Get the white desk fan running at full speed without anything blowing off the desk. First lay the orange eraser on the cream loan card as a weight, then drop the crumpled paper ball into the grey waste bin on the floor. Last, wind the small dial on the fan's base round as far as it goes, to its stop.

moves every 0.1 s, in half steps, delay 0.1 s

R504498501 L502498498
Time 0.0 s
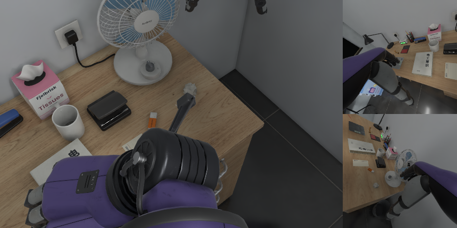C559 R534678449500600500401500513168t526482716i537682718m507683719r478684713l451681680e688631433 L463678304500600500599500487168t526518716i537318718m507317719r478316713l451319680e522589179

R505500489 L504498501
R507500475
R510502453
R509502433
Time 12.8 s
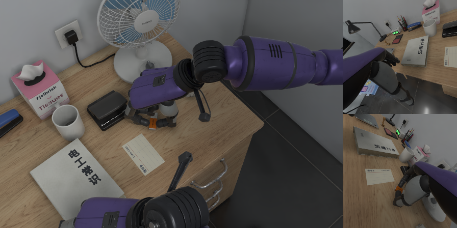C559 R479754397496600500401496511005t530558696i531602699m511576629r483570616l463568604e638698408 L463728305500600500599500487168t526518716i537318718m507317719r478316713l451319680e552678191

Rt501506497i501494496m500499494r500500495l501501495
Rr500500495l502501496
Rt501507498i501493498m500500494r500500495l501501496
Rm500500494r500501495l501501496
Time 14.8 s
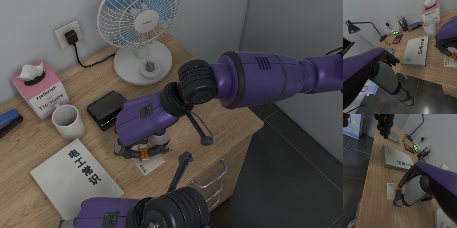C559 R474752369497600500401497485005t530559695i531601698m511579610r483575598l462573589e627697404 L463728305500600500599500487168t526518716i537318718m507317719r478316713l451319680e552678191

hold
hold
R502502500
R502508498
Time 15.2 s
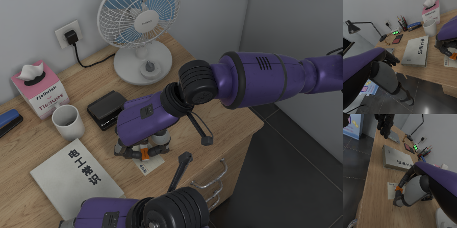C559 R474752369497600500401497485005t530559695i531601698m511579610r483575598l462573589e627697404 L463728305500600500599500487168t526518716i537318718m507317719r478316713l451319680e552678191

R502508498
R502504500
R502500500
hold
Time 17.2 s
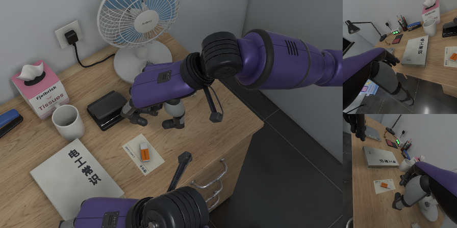C559 R485731387495600499401495516021t529549696i529616698m511576629r483572613l462569602e637699405 L463728304500600500599500487168t526518716i537318718m507317719r478316713l451319680e551678191

R525484539505518495500r500499502l501499502
R517488524505512495500
R511494511r500499502
R503498504502502496500r500499501
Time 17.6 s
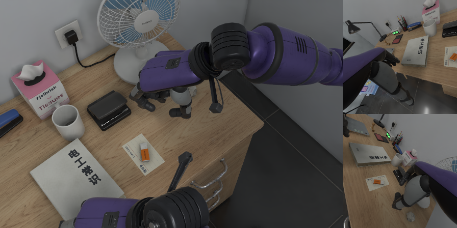C559 R489729393496600500404496527021t529549696i529616698m511576630r483571615l463568604e639699405 L463728304500600500599500487168t526518716i537318718m507317719r478316713l451319680e552678191

hold
hold
hold
Rt500496505i499507508
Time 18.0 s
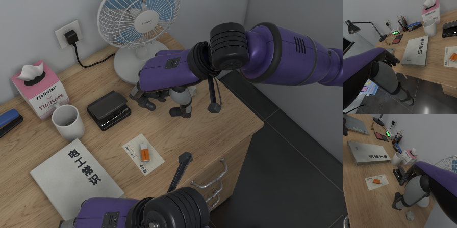C559 R489729394497600501404497527021t529549696i529616698m511576630r483570616l463568604e638699405 L463728305500600500599500487168t526518716i537318718m507317719r478316713l451319680e552678191

Rt499478518i497528519
Rt498453523i495551520
Rt498444514i499553509
Rt498456502i501531501
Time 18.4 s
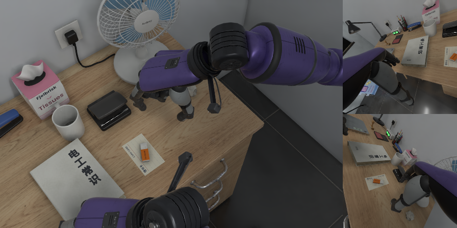C559 R489729394497600501404497527091t527504719i524668720m511576630r483570616l463568604e638699405 L463728304500600500599500487168t526518716i537318718m507317719r478316713l451319680e552678191

Ri502513498
Rt500492498i501505499
hold
hold
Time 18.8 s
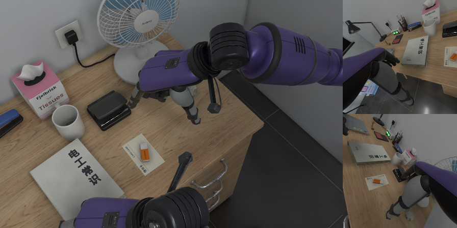C559 R489729394497600501404497527121t526482716i526682718m511576630r483570616l463568604e638699405 L463728305500600500599500487168t526518716i537318718m507317719r478316713l451319680e552678191

Rt500499500
Rt502507501i507503499
Rt503511502
Rt504519504i507492503
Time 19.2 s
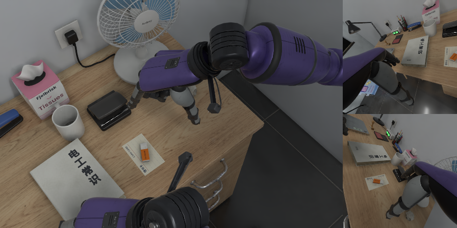C559 R489729394497600501404497527113t528488717i532679719m511576630r483570616l463568604e638699405 L463728305500600500599500487168t526518716i537318718m507317719r478316713l451319680e552678191

Rt504523503i507497502
Rt503522502
Rt502516500i503500500
Rt501513499i500491502
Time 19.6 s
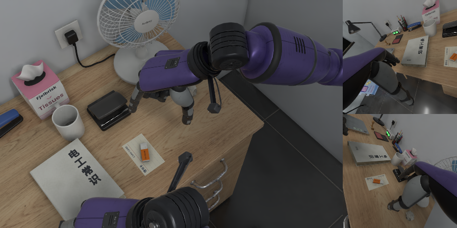C559 R489729394497600501404497527085t532514720i539675720m511576630r483570616l463568604e638699405 L463728305500600500599500487168t526518716i537318718m507317719r478316713l451319680e552678191

Rt501510499i499490502
Rt501509499
Rt501508499i499495501
Rt501507499i500495501
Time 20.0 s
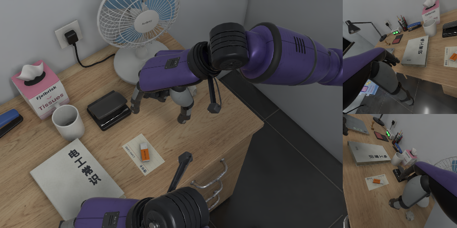C559 R489729394497600501404497527068t533526719i538664723m511576630r483570616l463568604e638699405 L463728305500600500599500487168t526518716i537318718m507317719r478316713l451319680e552678191

hold
Ri500499500
Rt492497499i492508497
R511498509500504500500t492500499i488503496
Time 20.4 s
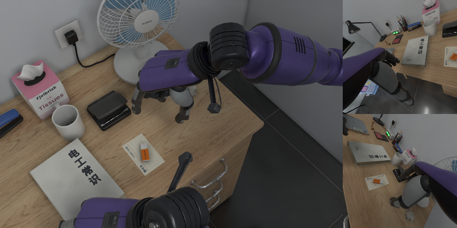C559 R489729394497600501404497527063t533530718i536662723m511576630r483570616l463568604e638699405 L463728305500600500599500487168t526518716i537318718m507317719r478316713l451319680e552678191

R519498523500508500500i490499497
R533498540498514500500i496493498
R545500556498520498500i500490499
R554502567500524498500i500489499
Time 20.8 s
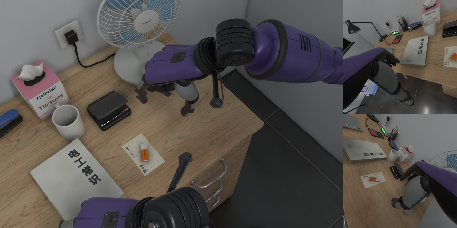C559 R495729402497600501407497537061t526530717i526657719m511576630r483570616l463568604e644700405 L463728305500600500599500487168t526518716i537318718m507317719r478316713l451319680e552678191

R561502572500528498500i500487500
R563500576501530496500i500486500
R561500576501528494500t500501500i500486500
R556502570501526494500i500488500
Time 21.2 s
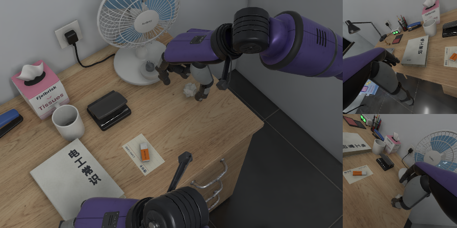C559 R508729418497600500417498556052t526530717i527640719m511576630r483570616l463568604e654701405 L463728305500600500599500487168t526518716i537318718m507317719r478316713l451319680e552678191

R551502563501524494500t500503500i500496500m500500499r500500499
R540500547503518494500t500499500m500501500r500500501
R526500532503512494500t500503500i500496500r500500499
R514500516t501512499i501485499m500500496r500501496l500501496
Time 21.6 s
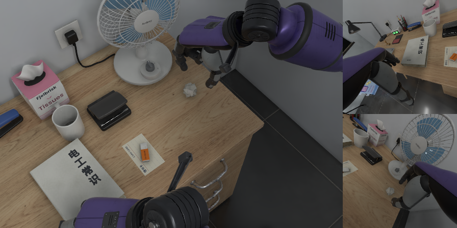C559 R516729429499600499425500567048t526531717i527635719m511576630r483570616l463568604e659701404 L463727305500600500599500487168t526518716i537318718m507317719r478316713l451319680e552678191

R505500505502502496500t500501500i500500501m500500501r499500500l500500501
Ri500502500m500500501r500500501l500500501
hold
hold
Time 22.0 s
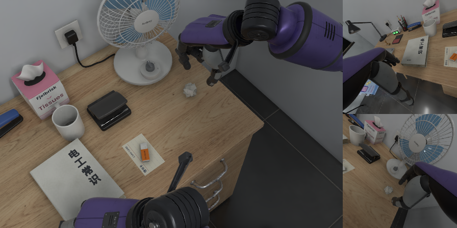C559 R517729430500600500426500567045t526533717i527632719m511576630r482570615l462568604e658701404 L463728304500600500599500487168t526518716i537318718m507317719r478316713l451319680e552678191

R495506495
R485518492
R477532487
R474544485
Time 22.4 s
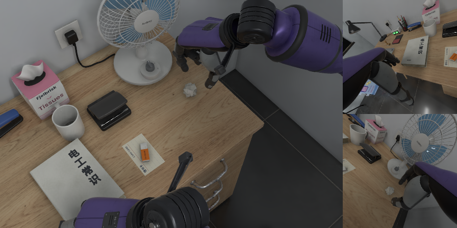C559 R514733429501600500426501567046t526532717i527632719m511576630r483570615l462568604e656701403 L463728304500600500599500487168t526518716i537318718m507317719r478316713l451319680e552678191

R481550490
R491552493
R498544498
R502532500
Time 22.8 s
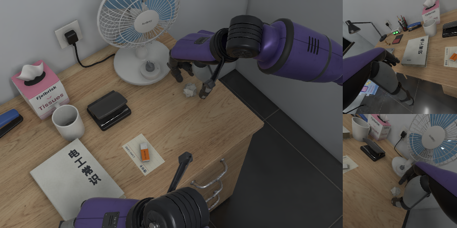C559 R510745427502600500426502567046t526532717i527632719m511576630r483570615l463568604e655702400 L463728305500600500599500487168t526518716i537318718m507317719r478316713l451319680e552679191

R504516501
R504504499
hold
hold
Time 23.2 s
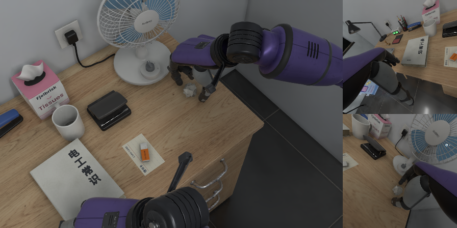C559 R511747427501600500426501567046t526532717i527632719m511576630r483570615l463568604e657703399 L463728305500600500599500487168t526518716i537318718m507317719r478316713l451319680e552678191

Rt500507500i499499500
Rt500510500i499496500
hold
Rt500506500i500496500
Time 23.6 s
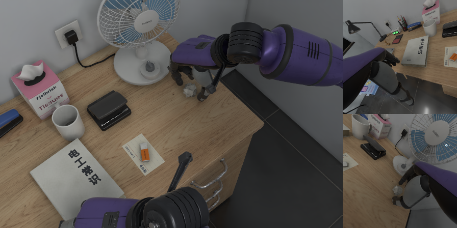C559 R511747427500600500426500567036t526541717i526629719m511576630r483570615l463568604e657703399 L463728305500600500599500487168t526518716i537318718m507317719r478316713l451319680e552678191

Rt500504500i500496500
Rt500505500
Rt500506500i500496500
Rt500505500i500496500
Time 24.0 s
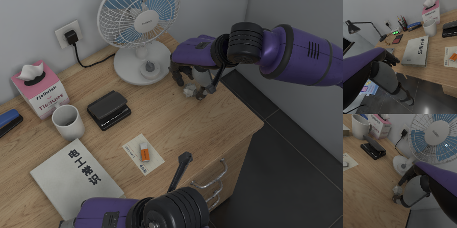C559 R511747427500600500426500567028t526547717i526626719m511576630r483570615l463568604e657703399 L463728305500600500599500487168t526518716i537318718m507317719r478316713l451319680e552678191

Rt500504500
Rt500504500i500496500
Ri500496500
Rt500499500i500499500
Rt500504499i500496499m500500497r500500498l501500498
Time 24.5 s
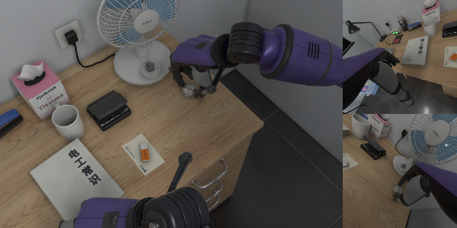C559 R511747427500600500426500567023t526550718i527623719m511576630r483570615l463568604e657703399 L463728305500600500599500487168t526518716i537318718m507317719r478316713l451319680e552678191

Rt501508498i501492498m500499494r500500495l501501495
Rt501510497i501491498r500500495
Rt501510498i501491499m500500494r500500495l501501496
Rm500500494r500501495l501501496
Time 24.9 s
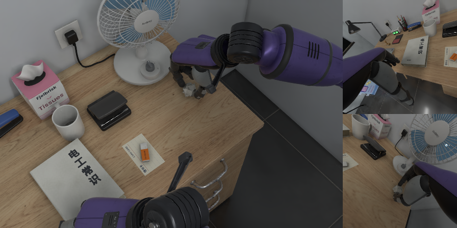C559 R511747427500600500426500567019t527553717i527621719m511576624r483570610l463569599e657703399 L463728304500600500599500487168t526518716i537318718m507317719r478316713l451319680e552678191

Rt500507499m500500495r500501495l501501496
Rt500508498i500491498m500500495r500501495l501501496
R502498500i500491498m500500495r499501495l500501496
R504484499m500500495r499501495l500501496e477498507
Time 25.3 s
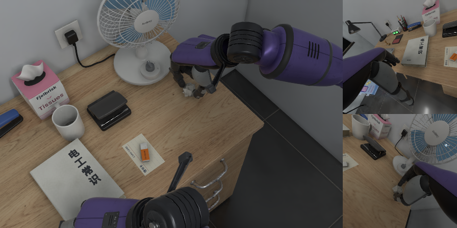C559 R511747427500600500426500567018t527554717i527620719m511576618r483571605l463571595e657703399 L463728305500600500599500487168t526518716i537318718m507317719r478316713l451319680e552678191

R506466497t500508498m500501495r499501495l500501496e474496511
R521448507502504500500i501493499r500502497l500501497e480496512
R541440523502506500500m500502497r500502498l500502498
R561458544500508500500m500502498r500503498l500501499
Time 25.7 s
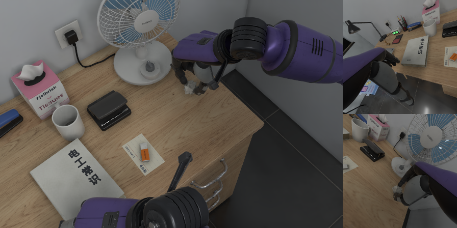C559 R512740427500600501427499568015t526555716i526617718m511577611r483572599l462572590e658702400 L463728305500600500599500487168t526518716i537318718m507317719r478316713l451319680e552678191

R573486562498512500500t501508499i501493499
R580506571498514500500r499502499
R582510573502514500500
R579516575502514498500t500508498i501491498
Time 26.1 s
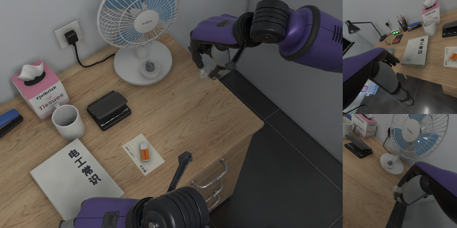C559 R529736442498600501433498575015t527556717i527617719m511579610r482575598l461573589e674700403 L463728305500600500599500487168t526518716i537318718m507317719r478316713l451319680e552678191

R577524576502514498500e537490511
R567538575504512501500e535490510 L502498500
R557552574504510501500e528492504
R544566570504508501500e514494500
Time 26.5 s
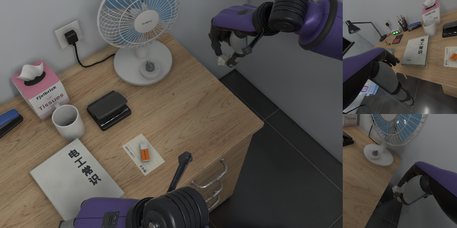C559 R542741456497600501440497580014t526557717i527616719m511579609r482575598l461573589e685698404 L463728305500600500599500487168t526518716i537318718m507317719r478316713l451319680e552679191

R530576566504504502500e506498501
R515588558503502504500e494502501
R504592549503500506500e482506500
R493594541503496506500
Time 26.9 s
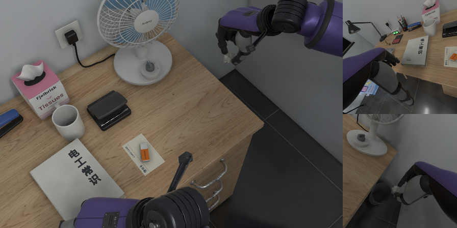C559 R548760472496600500441498581014t526557717i527615718m511579609r482575598l461573589e690695406 L463728305500600500599500487168t526518716i537318718m507317719r478316713l451319680e552678191

R487596537503496506500
R483596536503496508500
R482596534503496508500
R482594534505496509500
